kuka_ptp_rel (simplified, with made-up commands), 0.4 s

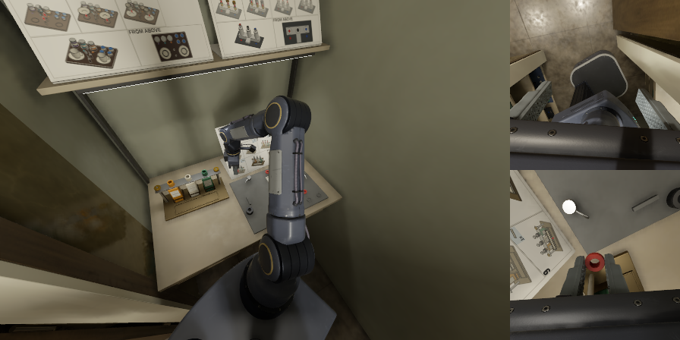R joints 27 35 10 87 -31 55 130, 489 -391 145, 0 -1 -100, -74 68 0, 24. L joints 6 -33 -12 112 -26 95 35, 169 385 390, 0 0 -100, 82 -57 0, 110. Torso joints 586. Base. Head -45 48. Camera 26 -56 778, 47 -47 -75, -71 -70 0

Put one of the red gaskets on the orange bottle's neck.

R: PTP_REL {A1 -11.85, A2 3.66, A3 2.25, A4 -4.36, A5 -1.39, A6 6.10, A7 10.46}
R: GRIP(0.3)
L: PTP_REL {A1 0.00, A2 0.00, A3 -0.05, A4 0.10, A5 -0.02, A6 -0.11, A7 0.00}
